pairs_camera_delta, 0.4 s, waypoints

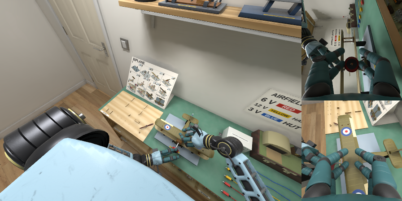R 187 192 584, -48 9 87, 69 -57 44, 14, tips 19 -15 131, 19 15 131, -19 15 132, -19 -15 131. L 137 302 588, 98 -13 15, -5 58 81, 32, tips 19 24 131, 19 -24 131, -19 -24 131, -19 24 132. Base. Head 33 52. Camera 728, 0 -62 -79

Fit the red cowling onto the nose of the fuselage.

R: position x=+0 y=+2 z=+3 rotation rx=-0.1 ry=+0.0 rz=+0.0 grip=-1 thumb thumb_x=+0 thumb_y=+0 thumb_z=+0 index index_x=+0 index_y=+0 index_z=+0 middle middle_x=+0 middle_y=+1 middle_z=+0 ring ring_x=+0 ring_y=-3 ring_z=+1 | L: position x=+5 y=-6 z=+4 rotation rx=-0.5 ry=-0.8 rz=+0.6 grip=-1 thumb thumb_x=+0 thumb_y=+0 thumb_z=+0 index index_x=+0 index_y=+0 index_z=+1 middle middle_x=+0 middle_y=+9 middle_z=-2 ring ring_x=+0 ring_y=-8 ring_z=-2
